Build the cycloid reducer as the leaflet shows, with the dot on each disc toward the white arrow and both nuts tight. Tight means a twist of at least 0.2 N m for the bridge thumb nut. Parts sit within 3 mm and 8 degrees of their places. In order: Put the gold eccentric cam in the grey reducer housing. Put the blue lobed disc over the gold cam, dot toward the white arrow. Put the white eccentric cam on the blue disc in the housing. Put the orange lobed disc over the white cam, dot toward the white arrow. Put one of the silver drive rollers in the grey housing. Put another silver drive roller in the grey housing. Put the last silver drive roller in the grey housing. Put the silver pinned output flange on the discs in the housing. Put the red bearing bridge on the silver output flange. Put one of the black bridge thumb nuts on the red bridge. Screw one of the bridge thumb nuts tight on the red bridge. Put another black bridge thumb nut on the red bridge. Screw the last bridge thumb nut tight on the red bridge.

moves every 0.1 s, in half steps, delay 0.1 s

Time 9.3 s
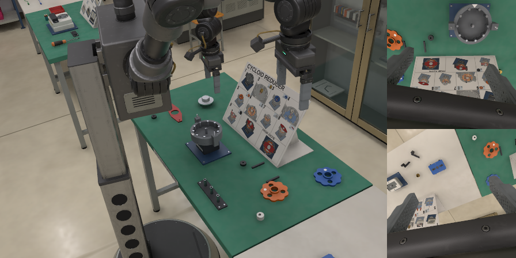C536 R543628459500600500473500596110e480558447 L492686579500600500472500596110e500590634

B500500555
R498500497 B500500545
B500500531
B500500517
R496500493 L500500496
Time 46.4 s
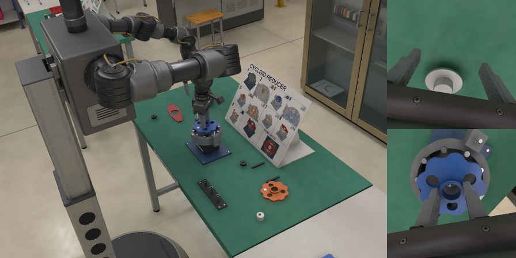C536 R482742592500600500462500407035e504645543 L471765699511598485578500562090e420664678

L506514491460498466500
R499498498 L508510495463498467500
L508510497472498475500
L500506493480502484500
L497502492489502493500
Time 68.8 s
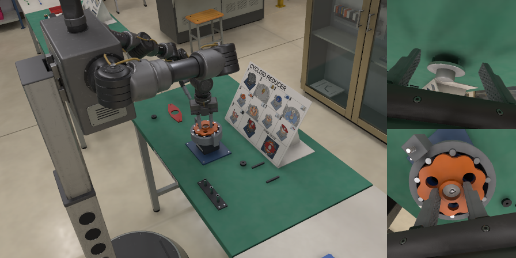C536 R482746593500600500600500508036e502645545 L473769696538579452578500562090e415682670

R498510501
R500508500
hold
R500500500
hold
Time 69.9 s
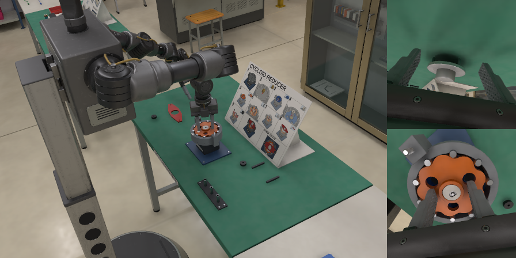C536 R482748593500600500600500508047e502647545 L473769696538579452578500562090e415682670

R499476498
R500454493
R503440482
R506444454500502500483
R508466415
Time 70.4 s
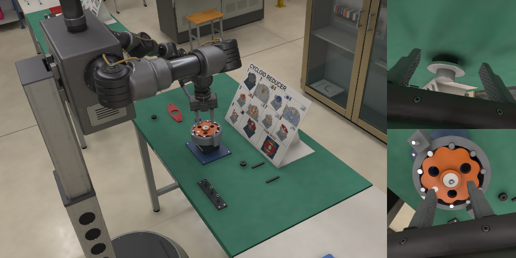C536 R483737589500600500600500507044e506639541 L473769696538579452578500562090e415682670

R511494385500504500500
R512512372
R513524369498506501500e541510396
R511532375498506501500e535516398
R511536375498506501500e526522391
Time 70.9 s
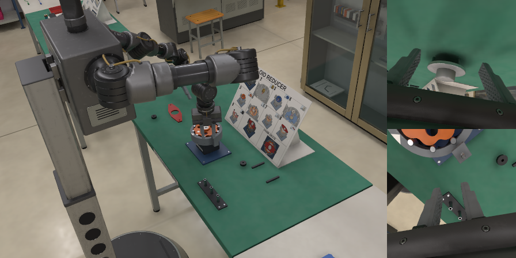C536 R486739561500600500600500504030e515639521 L473769696538579452578500562090e415682670

R511538375e519526384
R512538372500504500500e514526378
R510538373500504500500
R511536378500506500500
R509534386
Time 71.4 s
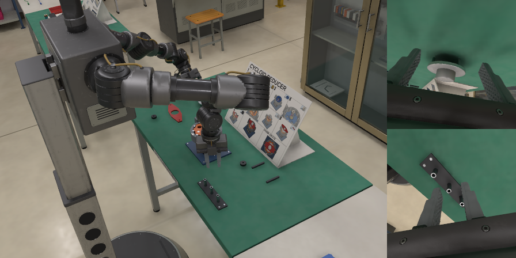C536 R489749530500600500600500500030e520646491 L473769696538579452578500562090e415682670

R508528408e480526385
R505522433500502500500e478524412
R504512462e484514448
R502504485
hold
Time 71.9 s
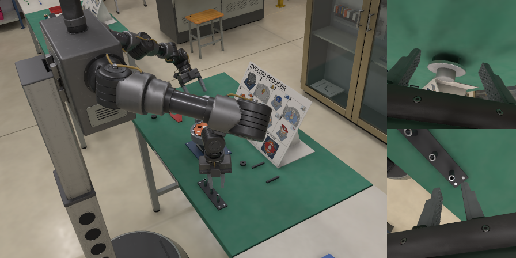C536 R490754511500600501600500498030e516651466 L473769696538579452578500562090e415682670

hold
R500500500
R500502500
R500512500
R499526503
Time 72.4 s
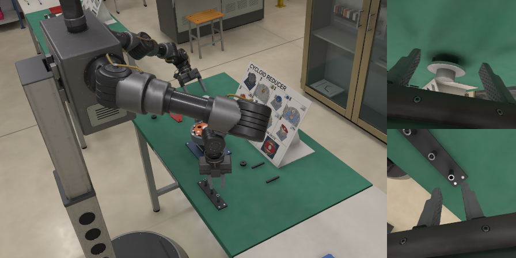C536 R490755511500600500600500498030e515651466 L473769696538579452578500562090e415682670

R499544503
R499554503
R501550502
R500536500500500500500
R500520500
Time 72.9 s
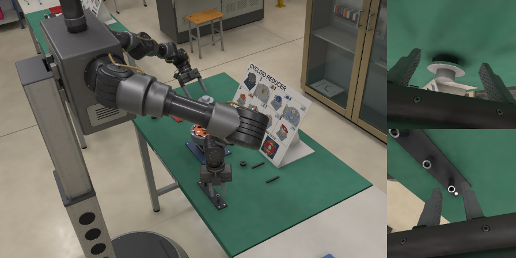C536 R490766512500600500600500498030e514659467 L473769696538579452578500562090e415682670

R499508498500500500470
hold
R498498501
hold
hold
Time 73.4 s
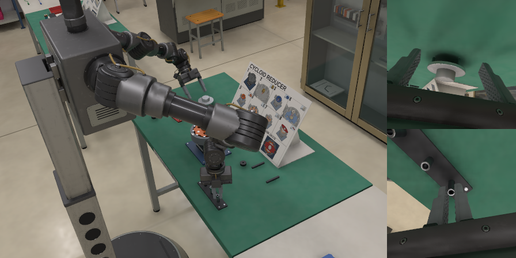C536 R490767512500600500600500498010e513660467 L473769696538579452578500562090e415682670

hold
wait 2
R500478500
R501456502
R500430507
R497418518e520446521
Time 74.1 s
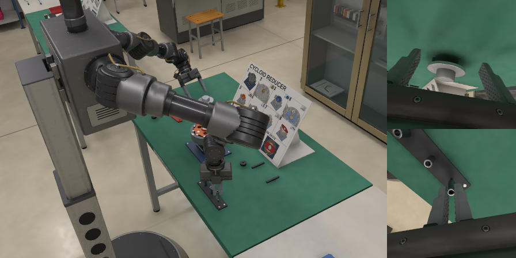C536 R490762512500600500600500498010e514658467 L473769696538579452578500562090e415682670

R494422558e526450568
R489440599e527464615
R487454631498502501500e520474648
R485462642
R484466644
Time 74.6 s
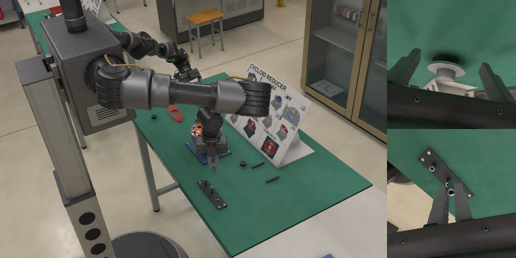C536 R488746533500600500600500497010e519647486 L473769696538579452578500562090e415682670

R483468643
R484468640502502499500
R484470640
R485474634e460480617
R485484620e458484602
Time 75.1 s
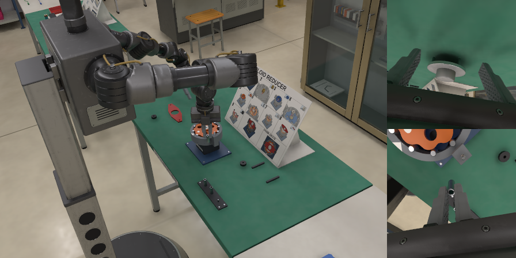C536 R484738570500600500600500496010e515643521 L473769696538579452578500562090e415682670

R490500582
R494514544
R500514514
R503508501500502500500
hold
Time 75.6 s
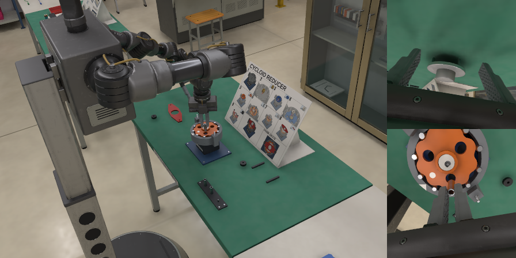C536 R482738585500600500600500496010e508642537 L473769696538579452578500562090e415682670

R497500499500500500500
R498500501
hold
R501506497
R499510498500502500500
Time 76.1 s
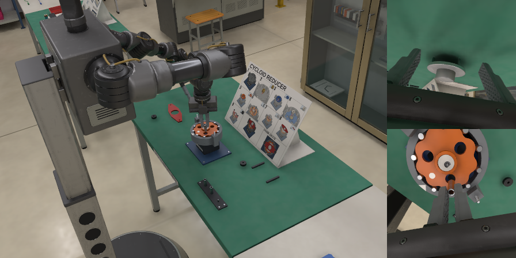C536 R482739585500600500600500495010e508643537 L473769696538579452578500562090e415682670

R500512500
R500510500
R500510500
R500510500
R500512500
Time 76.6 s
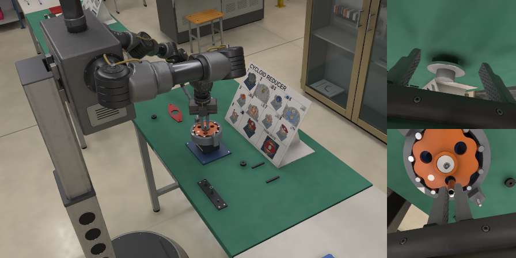C536 R482742585500600500600500495010e507645537 L473769696538579452578500562090e415682670

R500512500
R500512500
R500510500
R499510498
R499510498
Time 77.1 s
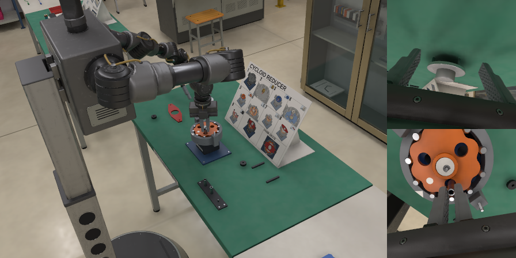C536 R482745585500600500600500495010e507647537 L473769696538579452578500562090e415682670

R502512499
R502512499
R500512500
R498508501
hold
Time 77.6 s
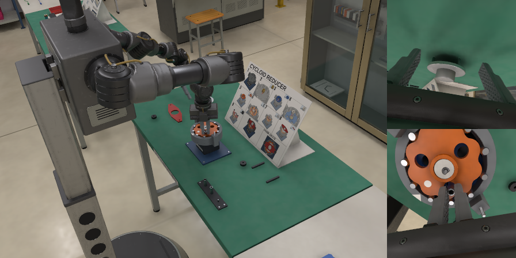C536 R482748585500600500600500495010e506649537 L473769696538579452578500562090e415682670

hold
R501500497
hold
R500500500500500500515
R500500500500500500508
hold
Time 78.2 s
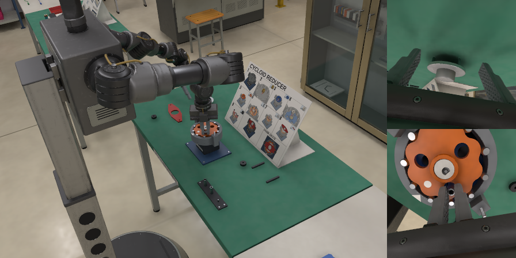C536 R482748585500600500600500495010e506649537 L473769696538579452578500562090e415682670

hold
hold
hold
R500496500
R500482500
R500464496500502500500
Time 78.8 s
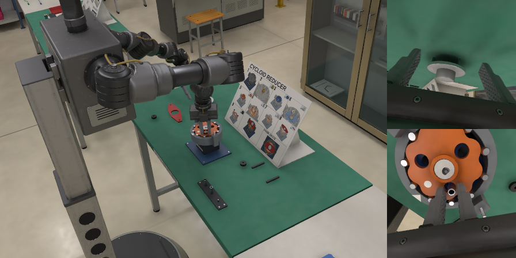C536 R482747585500600500600500495018e506649537 L473769696538579452578500562090e415682670

R501448478500512500500
R502444454500524500512
R503470418500540500500
R504502386498552501500
R505528369499562503500
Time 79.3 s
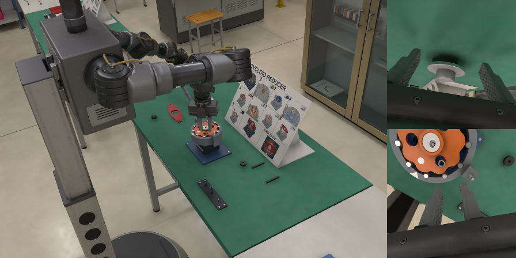C536 R483738573501600500597500474030e512643529 L473769696538579452578500562090e415682670

R507540364500566500500
R504546367500566500500e518538382
R504550370498564501500e511536378
R505546379498558501500e504536377
R504542389500548500500e493532387
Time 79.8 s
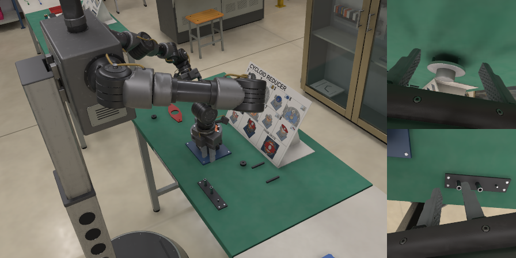C536 R484748540500600500568500426030e518652499 L473769696538579452578500562090e415682670

R503532414500534500500
R502522442500522500500
R502510473
R500504493
hold
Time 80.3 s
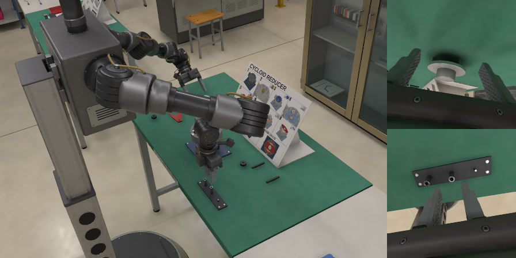C536 R485754523500600500549500413030e516657479 L473769696538579452578500562090e415682670

hold
hold
R500512500500502500500
R500526500
R500544500
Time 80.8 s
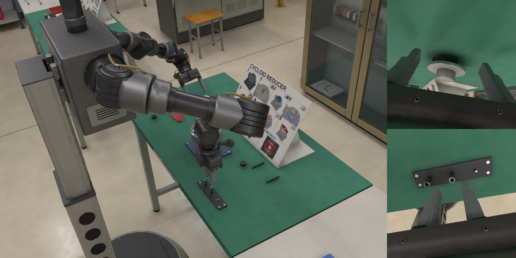C536 R485756524500600500549500413030e516658479 L473769696538579452578500562090e415682670

R499554498
R500550500
R500538500
R500520500
R499506498500500500469
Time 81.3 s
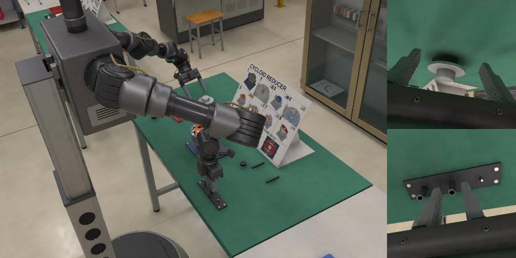C536 R485767524500600500549500413030e514666478 L473769696538579452578500562090e415682670

hold
hold
hold
hold
hold
hold
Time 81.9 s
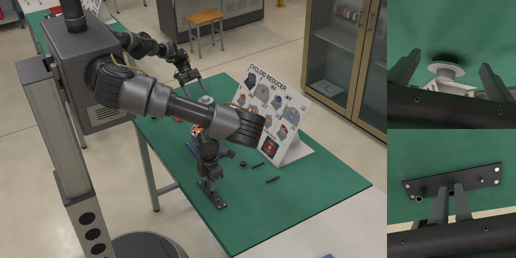C536 R485767523500600500549500413011e513666478 L473769696538579452578500562090e415682670

hold
R500482500
R500462500
R499438503e517456508
R497420511
R493418542
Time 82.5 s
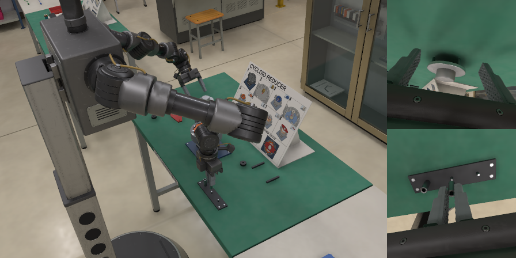C536 R485758524500600500549500413011e515662478 L473769696538579452578500562090e415682670

R487426574
R482436603
R479444617498502501500e502442643
R480452623e493438644
R489456625500502500500e482448629
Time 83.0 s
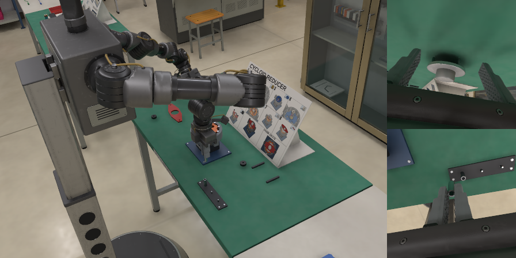C536 R481741546500600500548500412011e519649501 L473769696538579452578500562090e415682670

R497464627e474468606
R509472627502502499500e470476595
R523484627e467484587
R535492627502502499500
R539500615
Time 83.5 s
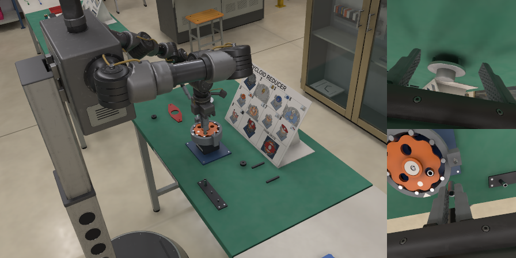C536 R483734578500600499547500412011e512640529 L473769696538579452578500562090e415682670

R537508597
R526520564
R515526531
R505520508
R503508501
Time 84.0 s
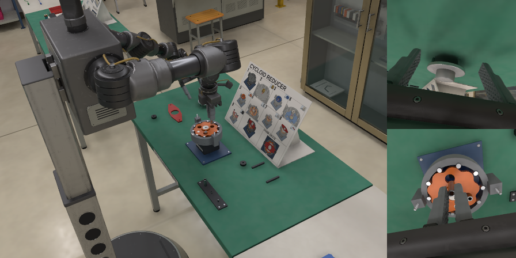C536 R490738596500600500546500411011e504642543 L473769696538579452578500562090e415682670

hold
hold
hold
R500504500
R502508499
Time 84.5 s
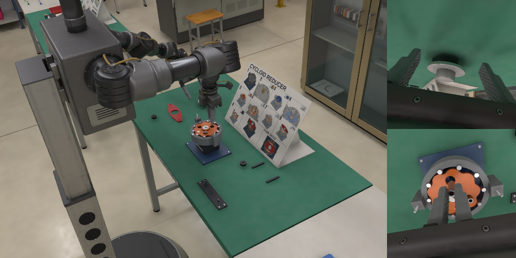C536 R490738596500600500546500411011e504643544 L473769696538579452578500562090e415682670

R500510500
R500510500
R499510498
R499512498
R500512500
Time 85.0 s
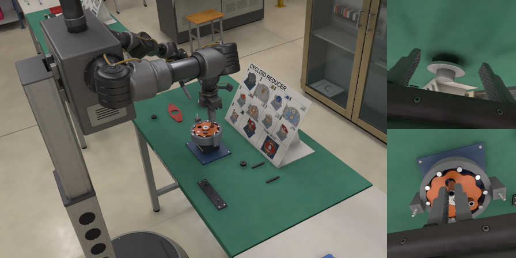C536 R490741596500600500546500411011e503644544 L473769696538579452578500562090e415682670

R500512500
R500510500
R500510500
R500510500
R500512500
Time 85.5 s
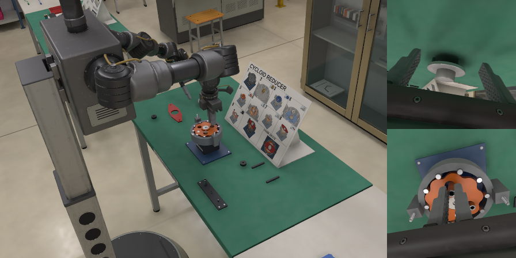C536 R490744596500600500546500411011e502646544 L473769696538579452578500562090e415682670

R500512500
R499512498
R500500500
hold
hold
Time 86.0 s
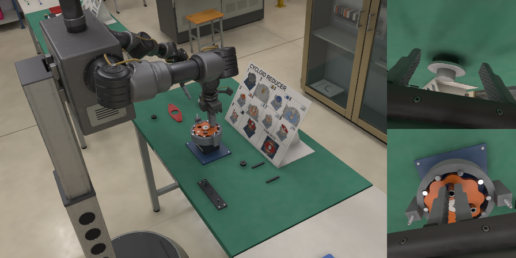C536 R490746596500600500546500411011e502648544 L473769696538579452578500562090e415682670

hold
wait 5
R502500499
hold
R501500497
R498502497
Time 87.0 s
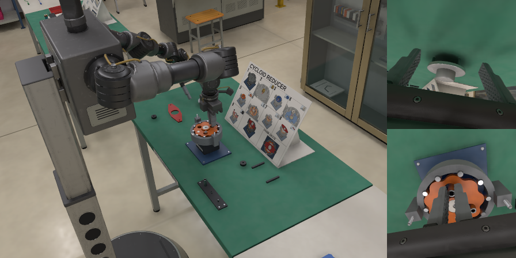C536 R490746596500600500546500411011e502648544 L473769696538579452578500562090e415682670

hold
R496500500
R497498502
R500500504
R502500503
